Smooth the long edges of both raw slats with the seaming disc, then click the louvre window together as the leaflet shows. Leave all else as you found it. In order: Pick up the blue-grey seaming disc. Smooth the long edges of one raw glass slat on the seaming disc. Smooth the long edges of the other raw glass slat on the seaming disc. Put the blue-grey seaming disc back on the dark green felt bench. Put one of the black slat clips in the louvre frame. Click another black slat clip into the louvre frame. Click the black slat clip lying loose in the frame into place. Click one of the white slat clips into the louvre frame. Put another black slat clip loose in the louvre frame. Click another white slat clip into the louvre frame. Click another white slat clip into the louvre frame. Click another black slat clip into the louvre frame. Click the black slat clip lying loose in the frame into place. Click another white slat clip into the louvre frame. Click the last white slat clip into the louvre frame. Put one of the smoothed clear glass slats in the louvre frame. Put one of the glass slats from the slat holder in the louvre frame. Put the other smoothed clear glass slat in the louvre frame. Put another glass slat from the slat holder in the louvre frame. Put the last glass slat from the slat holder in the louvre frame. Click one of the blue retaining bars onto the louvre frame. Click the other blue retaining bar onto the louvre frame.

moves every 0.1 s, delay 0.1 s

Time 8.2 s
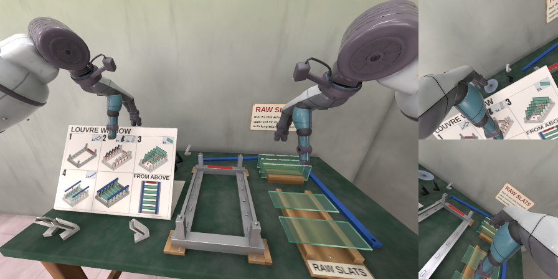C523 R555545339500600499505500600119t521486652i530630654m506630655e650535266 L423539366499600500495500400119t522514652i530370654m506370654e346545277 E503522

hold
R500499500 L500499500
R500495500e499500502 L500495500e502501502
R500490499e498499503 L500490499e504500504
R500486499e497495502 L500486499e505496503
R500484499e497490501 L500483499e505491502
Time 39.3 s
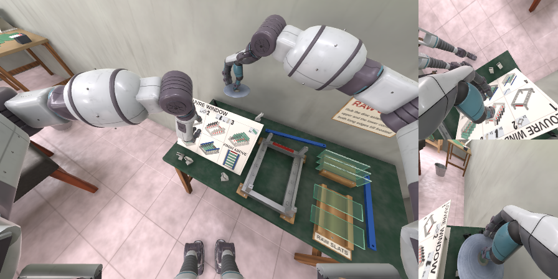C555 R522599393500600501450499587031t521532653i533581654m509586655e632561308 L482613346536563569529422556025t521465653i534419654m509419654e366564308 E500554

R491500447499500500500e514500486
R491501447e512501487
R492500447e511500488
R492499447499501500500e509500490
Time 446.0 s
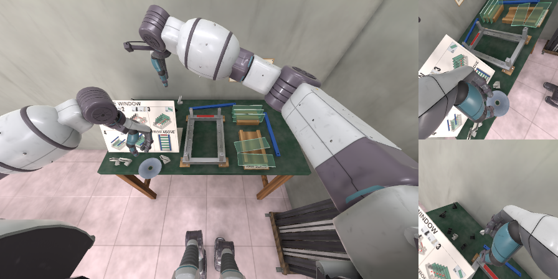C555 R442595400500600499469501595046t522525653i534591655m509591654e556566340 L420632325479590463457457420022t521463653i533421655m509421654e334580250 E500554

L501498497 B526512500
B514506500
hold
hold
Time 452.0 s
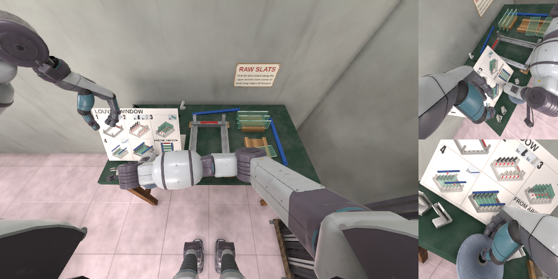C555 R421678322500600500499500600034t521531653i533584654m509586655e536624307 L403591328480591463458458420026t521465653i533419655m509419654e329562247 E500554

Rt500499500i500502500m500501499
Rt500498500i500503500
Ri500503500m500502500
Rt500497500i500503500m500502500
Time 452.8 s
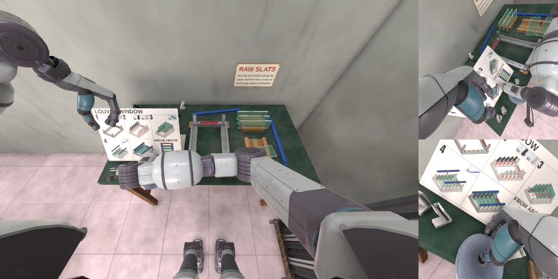C555 R421678322500600500499500600044t521526653i533590654m509590654e536624307 L403591328480591463458458420026t521465653i533419655m509419654e329562247 E500554

R500499500
R500490500
R500481500t500501500
R500476500m500501500e499492507
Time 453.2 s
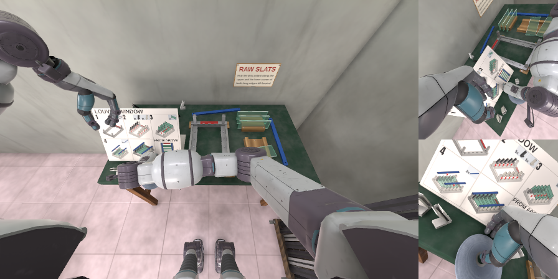C555 R421676322500600500499500600046t521524653i533590654m509590654e536624307 L403591328480591463458458420026t521465653i533419655m509419654e329562247 E500554

R500478499i500501500m500501501e499492507
R500485500
R500494500500500500500
Rt500499500
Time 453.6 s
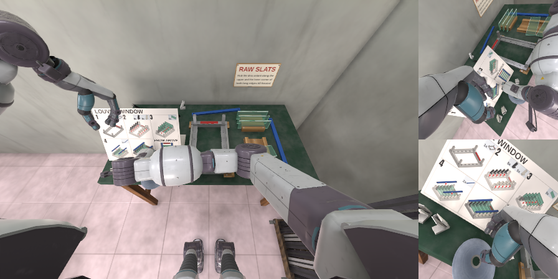C555 R421668322500600500499500600046t521525653i533591654m509591655e536621309 L403591328480591463458458420026t521465653i533419655m509419654e329562247 E500554

hold
R500502500
R500509501
R501517501
R501520501
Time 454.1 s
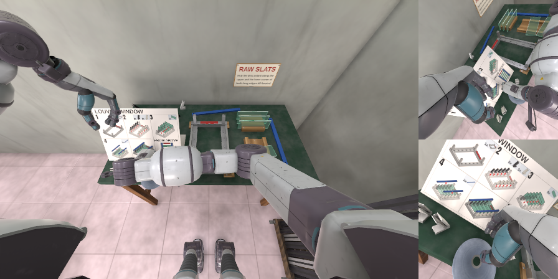C555 R421672322500600500499500600046t521525653i533591654m509591655e536623309 L403591328480591463458458420026t521465653i533419655m509419654e329562247 E500554

R501518501
R500515500e501502498
R501512500
R500507500
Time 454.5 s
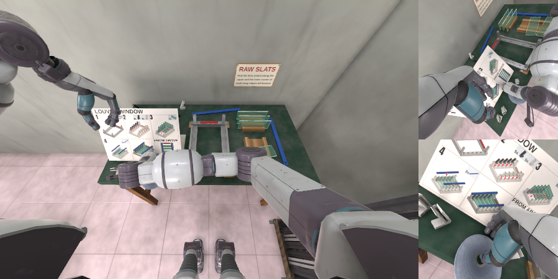C555 R422678323500600500499500600046t521525653i533591654m509591655e537624307 L403591328480591463458458420026t521465653i533419655m509419654e329562247 E500554

R500503500499500500500
R500502500
Rt501501500i500499500m500498500
Rt501504500i500496500m500495500
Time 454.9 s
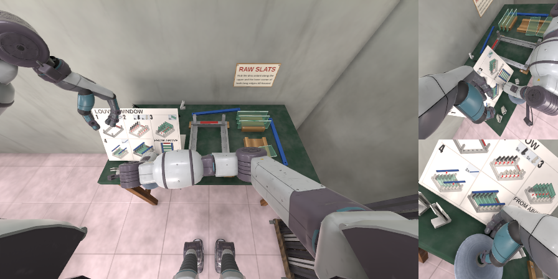C555 R421679323500600500499500600046t521525653i533591654m509591654e537624307 L403591328480591463458458420026t521465653i533419655m509419654e329562247 E500554

hold
Ri500496500m500495500
Rt500504500i500496500m499500500
Ri500496500
Rt500504500i500501500m500501500
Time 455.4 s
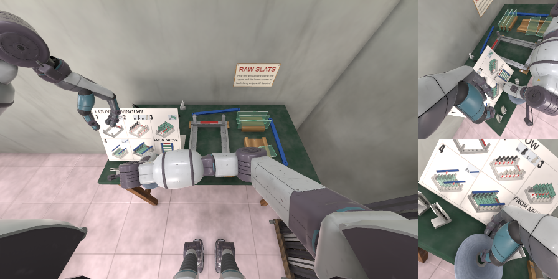C555 R421679323500600500499500600039t521527653i533586655m509587654e537624307 L403591328480591463458458420026t521465653i533419655m509419654e329562247 E500554

Rt500505500
hold
Rt500505500
Rt500505500
Rt500506500
Rt500506500
Rt500507499
Rt500508499
Rt500503499
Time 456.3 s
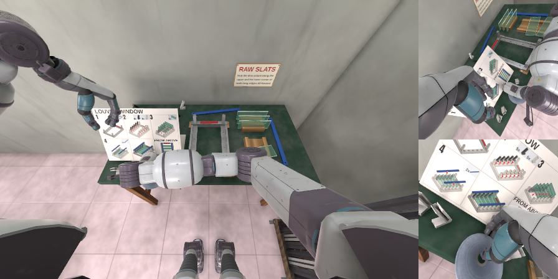C555 R421678322500600499499501600038t521530654i533588655m509588655e537624307 L403591328480591463458458420026t521465653i533419655m509419654e329562247 E500554

Rt501512497i500495499m500494498
Rt502522494i499491498m499490497
Rt503529492i499488498m499487496
Ri499488498
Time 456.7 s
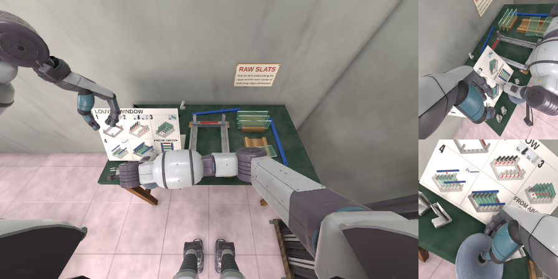C555 R421678322500600499499501600034t521532653i533586654m509587654e537624307 L403591328480591463458458420026t521465653i533419655m509419654e329562247 E500554

hold
Ri499492498
hold
hold
R501481501
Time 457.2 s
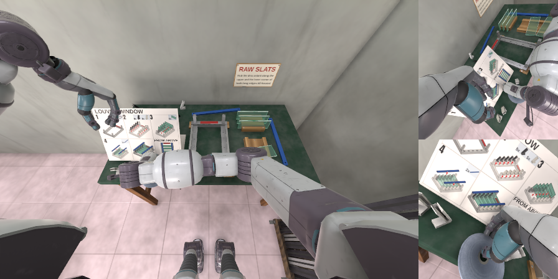C555 R421678322500600499499501600030t521535653i533584654m509587655e537624307 L403591328480591463458458420026t521465653i533419655m509419654e329562247 E500554

R501459501e498488511
R499444501e495482516
R499444499e492482515
R499445499e491480516
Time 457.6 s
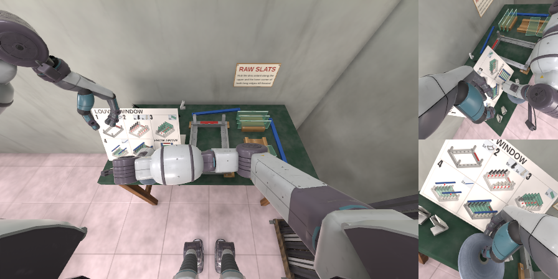C555 R422663322500600500499500600030t521535653i533584654m509588655e535619312 L403591328480591463458458420026t521465653i533419655m509419654e329562247 E500554

R500448499e491469524
R500465500e494472520
hold
hold
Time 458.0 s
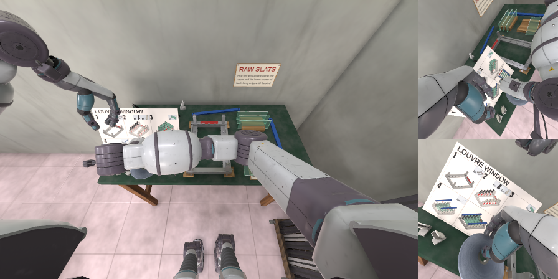C555 R422646322500600500499500600030t521535653i533584654m509588655e533610318 L403591328480591463458458420026t521465653i533419655m509419654e329562247 E500554

hold
hold
R500499500 B502503505
B504508513
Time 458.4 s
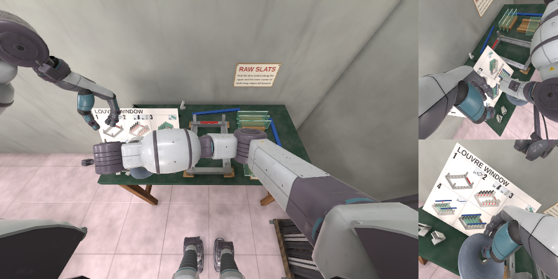C555 R421646322500600500499500600030t521535653i533584654m509588655e532610319 L403591328480591463458458420026t521465653i533419655m509419654e329562247 E500554

B508515523
B511521532
B513527541
B515531548
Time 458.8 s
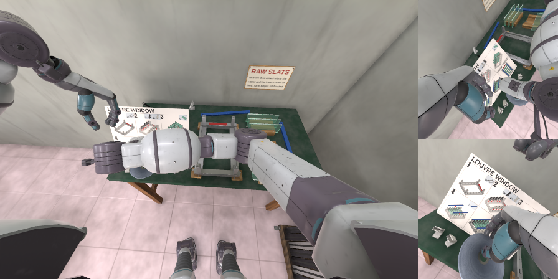C555 R421645322500600500499500600030t521535653i533584654m509588655e535610317 L403591328479591463458458420026t521465653i533419655m509419654e330562249 E500554

B517534554
B518537558
L500500500 B519539560
B519539561
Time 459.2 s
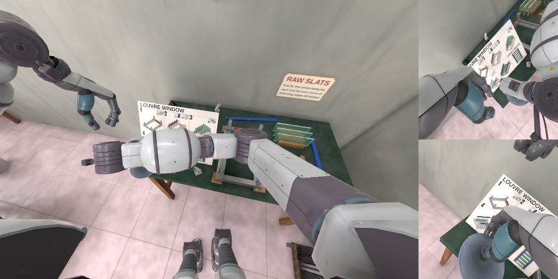C555 R421645322500600500499500600030t521535653i533584654m509588655e532610318 L403591328480591463458458420026t521465653i533419655m509419654e329562247 E500554

B518539560
B517537558
B517534553
B515530548
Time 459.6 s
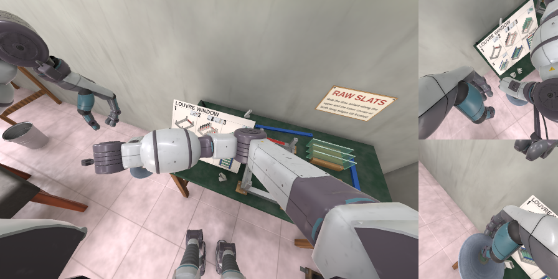C555 R422646322501600500499500600030t521535653i533584654m509588655e537610316 L403592328480591463457458420026t521465653i533419655m509419654e332562249 E500554

B513526540
B510520532
B508514523
B504508513
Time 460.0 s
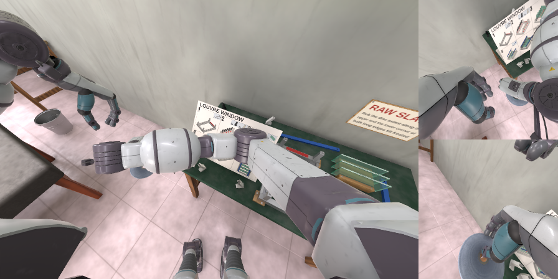C555 R422646322501600500499500600030t521535653i533584654m509588655e534610318 L403592328480591463457458420026t521465653i533419655m509419654e330562246 E500554

hold
hold
hold
hold
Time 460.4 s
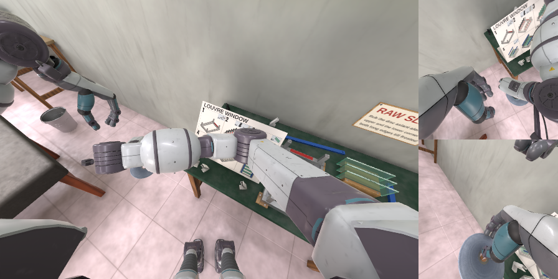C555 R421645322500600500499500600030t521535653i533584654m509588655e532610319 L403591329480591463458458420026t521465653i533419655m509419654e329562247 E500554

hold
hold
hold
hold
